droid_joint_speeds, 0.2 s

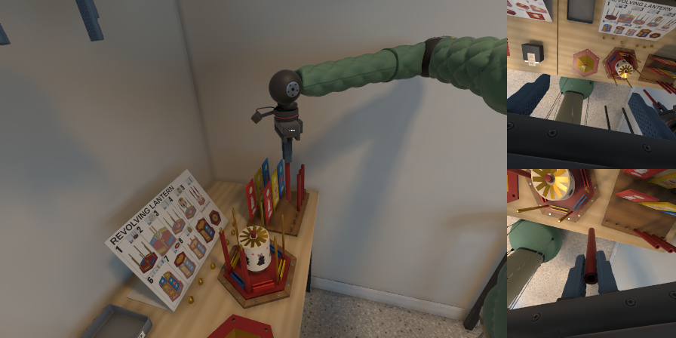R joints 89 86 -92 130 88 -88 12, 537 -464 386, 0 0 -100, 53 -85 0, 15. L joints 120 20 -94 89 -62 97 -110, 737 -65 746, 0 0 -100, 0 -100 0, 110. Torso joints 871. Base. Camera 350 162 710, 39 -79 -48, -92 -39 -9

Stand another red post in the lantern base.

[0.10, -0.34, -0.01, 0.23, 0.07, -0.07, 0.56, 1.00, -0.01, 0.00, 0.00, 0.01, -0.01, -0.01, 0.00, 0.00, 0.009, 0.000, 0.000, 0.00]
